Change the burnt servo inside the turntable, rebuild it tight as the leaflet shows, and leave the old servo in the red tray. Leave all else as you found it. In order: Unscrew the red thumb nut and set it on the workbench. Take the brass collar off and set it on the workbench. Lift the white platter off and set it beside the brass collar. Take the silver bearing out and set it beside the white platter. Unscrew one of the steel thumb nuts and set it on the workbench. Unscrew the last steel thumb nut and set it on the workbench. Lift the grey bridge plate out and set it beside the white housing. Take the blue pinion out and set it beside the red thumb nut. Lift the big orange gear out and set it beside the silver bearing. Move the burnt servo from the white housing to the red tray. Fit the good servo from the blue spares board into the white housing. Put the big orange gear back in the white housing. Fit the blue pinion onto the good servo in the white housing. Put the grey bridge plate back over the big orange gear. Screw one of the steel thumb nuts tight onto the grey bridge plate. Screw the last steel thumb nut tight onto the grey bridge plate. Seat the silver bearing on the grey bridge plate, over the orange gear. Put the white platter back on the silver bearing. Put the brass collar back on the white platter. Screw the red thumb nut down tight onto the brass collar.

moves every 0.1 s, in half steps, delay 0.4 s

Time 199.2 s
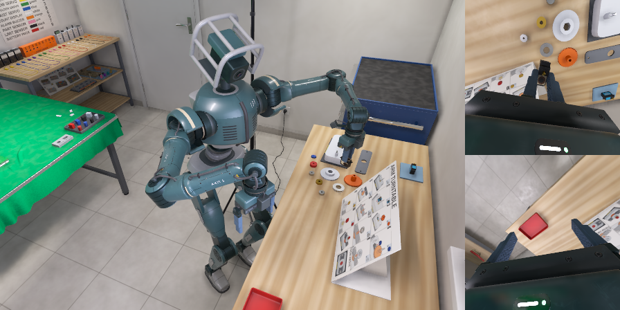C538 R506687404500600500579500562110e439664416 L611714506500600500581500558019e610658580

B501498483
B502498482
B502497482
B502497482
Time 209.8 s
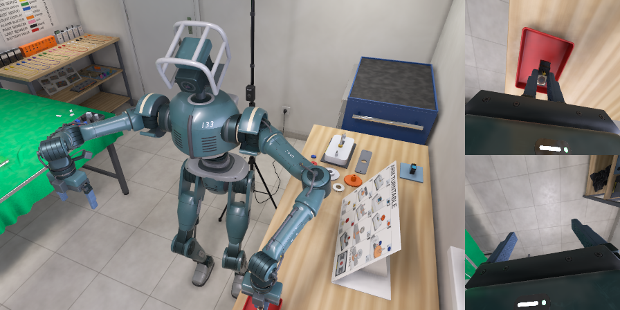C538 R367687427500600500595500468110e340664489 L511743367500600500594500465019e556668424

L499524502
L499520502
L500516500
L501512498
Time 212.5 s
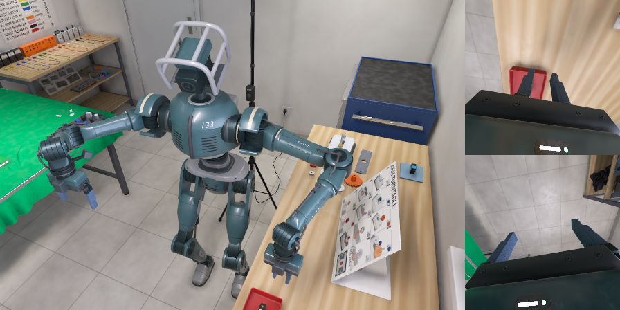C538 R367687427500600500595500468110e340664489 L533736391500600500587500452033e580665448

L569460578503514499500e528514607
L567458577502514501500e519520607
L567458577502514501500e509522605
L570460576503514499500e503518604
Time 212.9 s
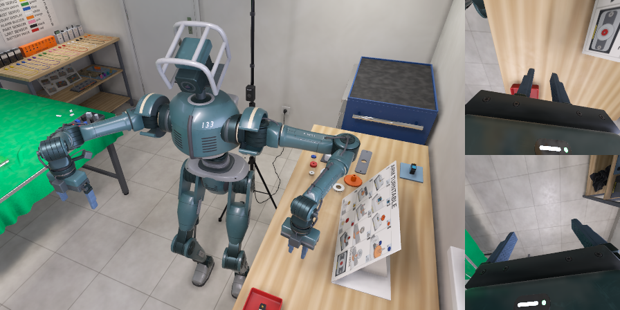C538 R367687427500600500595500468110e340664489 L548727408500600499582499443033e591666470

L562464568503512499500e497514589
L551470556502510501500e493514570
L534482539500506500500e492500547
L520492523501504498500e496490527
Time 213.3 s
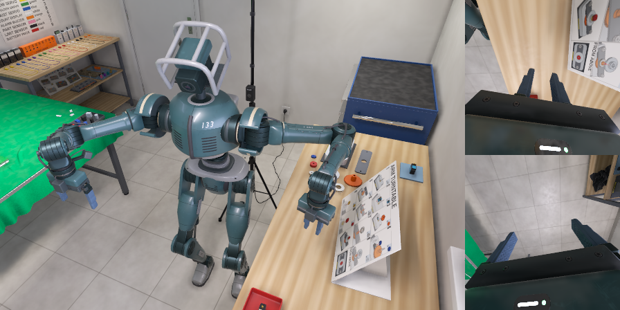C538 R367686427500600500595500468110e340664489 L562718425500600499576500435033e593671494

L508496511
hold
hold
B499500501
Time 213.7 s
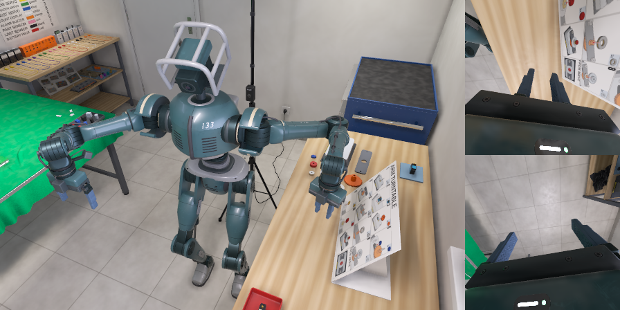C538 R367687427500600500595500468110e340664488 L570714434500600499573500431033e592672504

B495503508
L502500501 B487507521
B478512537
B470516550
B463519560
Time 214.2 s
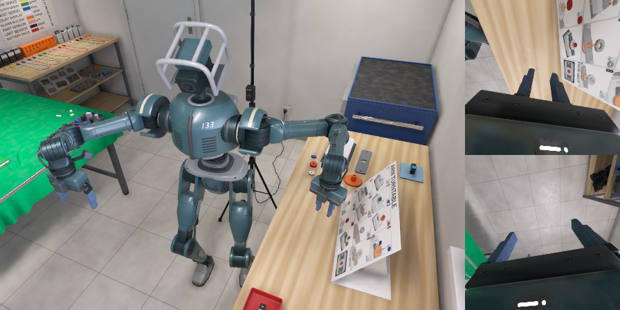C538 R368687426500600500595500469110e341664488 L571713436500600500573500431033e592671508

B458521567
B457521571
L500500500 B457521571
B459520567
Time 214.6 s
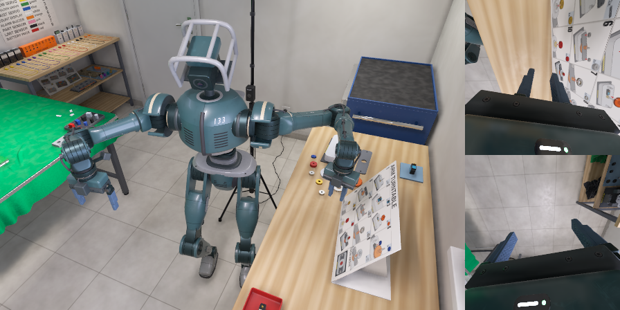C538 R392687423500600501598500482110e357664480 L593713462500600500582500442033e603671536

B463519561
B469516551
B477512537
B486507523
